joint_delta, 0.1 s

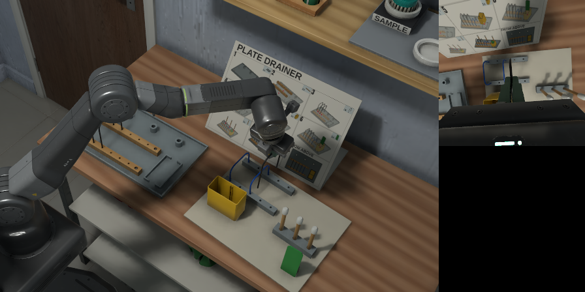R joints 42 50 43 14 74 -40, 577 -483 234, 33 2 -94, -7 -100 -5, 3. Torso joints 482. Base. Camera -340 -870 1429, 54 33 -77, 56 -83 4

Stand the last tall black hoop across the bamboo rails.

R472432599497465515497 B500500500
